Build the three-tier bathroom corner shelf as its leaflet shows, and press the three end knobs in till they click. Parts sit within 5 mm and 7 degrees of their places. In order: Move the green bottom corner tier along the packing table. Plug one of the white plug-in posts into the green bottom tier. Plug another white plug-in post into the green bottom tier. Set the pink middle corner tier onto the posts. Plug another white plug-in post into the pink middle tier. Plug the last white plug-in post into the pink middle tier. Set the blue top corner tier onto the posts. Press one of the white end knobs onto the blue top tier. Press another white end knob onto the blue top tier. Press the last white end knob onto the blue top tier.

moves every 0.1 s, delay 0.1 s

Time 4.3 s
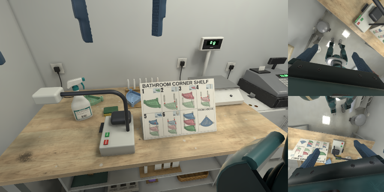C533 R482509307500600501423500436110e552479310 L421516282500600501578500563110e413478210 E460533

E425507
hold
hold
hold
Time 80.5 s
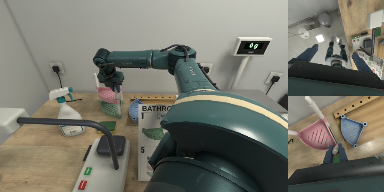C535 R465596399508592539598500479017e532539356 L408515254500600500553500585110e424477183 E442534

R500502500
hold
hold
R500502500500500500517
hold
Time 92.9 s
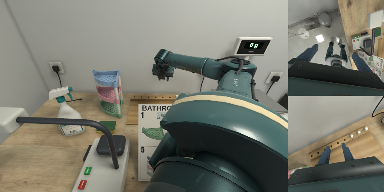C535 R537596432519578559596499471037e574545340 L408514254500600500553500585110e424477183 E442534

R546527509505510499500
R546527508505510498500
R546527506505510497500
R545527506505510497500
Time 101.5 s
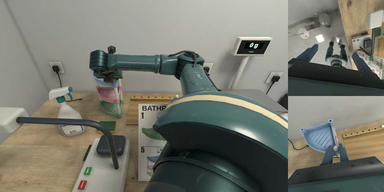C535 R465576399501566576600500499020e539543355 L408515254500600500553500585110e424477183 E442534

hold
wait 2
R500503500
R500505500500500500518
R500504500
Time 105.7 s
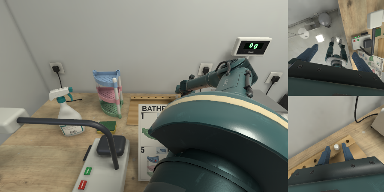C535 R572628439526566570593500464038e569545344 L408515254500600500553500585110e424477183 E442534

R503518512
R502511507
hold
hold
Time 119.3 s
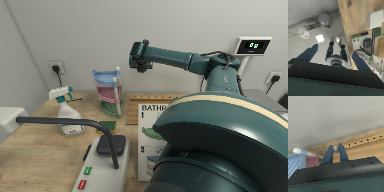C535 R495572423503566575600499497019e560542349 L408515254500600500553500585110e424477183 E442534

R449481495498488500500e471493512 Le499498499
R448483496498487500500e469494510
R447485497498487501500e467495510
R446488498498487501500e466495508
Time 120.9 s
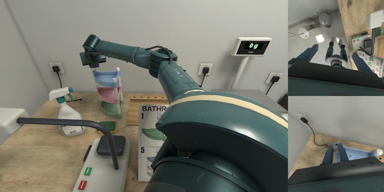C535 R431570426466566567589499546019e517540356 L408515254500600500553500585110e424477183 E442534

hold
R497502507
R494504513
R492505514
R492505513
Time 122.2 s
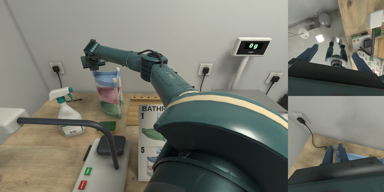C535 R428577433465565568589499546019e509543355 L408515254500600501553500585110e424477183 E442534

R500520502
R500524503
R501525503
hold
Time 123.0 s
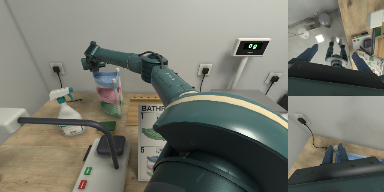C535 R428577433465564568589500546020e510544355 L408515254500600501553500585110e424477183 E442534

R501498500
R501497500
hold
hold
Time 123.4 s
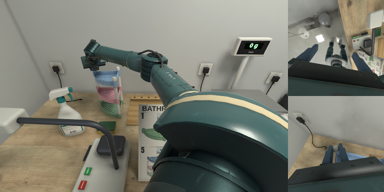C535 R428577433466566567589499546020e509543354 L408515254500600500553500585110e424477183 E442534

hold
R500498499
R500496499
hold
hold
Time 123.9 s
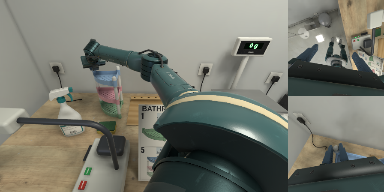C535 R428576432466566567589499546020e510543354 L408515254500600500553500585110e424477183 E442534

hold
R500505500
R500508500500500500518
R500507500
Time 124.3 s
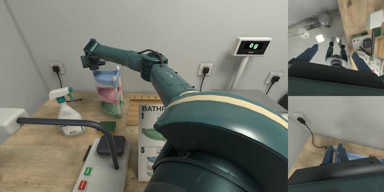C535 R428577432466566567589499546020e510543354 L408515254500600500553500585110e424477183 E442534

hold
hold
R500499499
R502491496
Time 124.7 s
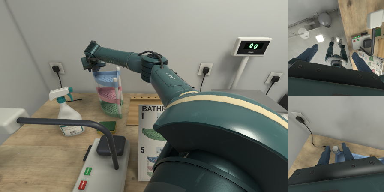C535 R428578432466566567589499546038e510544354 L408515254500600500553500585110e424477183 E442534

R505483491
R509476483
R511473475e525486503
R514476467e528488503
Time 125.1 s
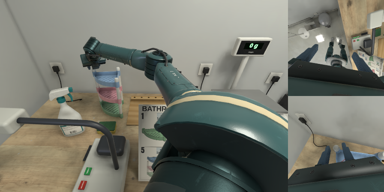C535 R431570427466565567589499546038e518539356 L408515254500600500553500585110e424477183 E442534

R516481461
R517483459
R516485461
R512488468
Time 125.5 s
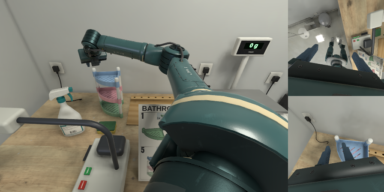C535 R438561410465565568589500546038e530537356 L408515254500600500553500585110e424477183 E442534

R508492477
R504496488
hold
hold
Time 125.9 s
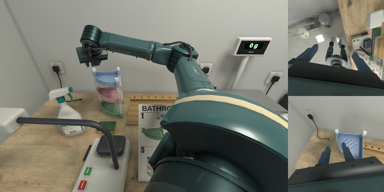C535 R441558402466565568589500546038e532537356 L408515254500600500553500585110e424477183 E442534

hold
hold
hold
hold
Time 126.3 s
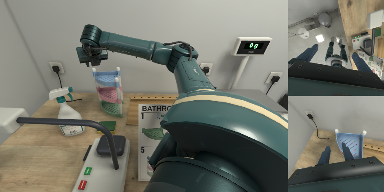C535 R441558402466565567589500546038e532537356 L408515254500600500553500585110e424477183 E442534

hold
hold
hold
hold
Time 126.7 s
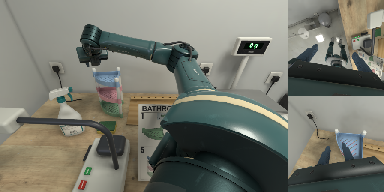C535 R441558402466566567589500546038e532537356 L408515254500600500553500585110e424477183 E442534

done
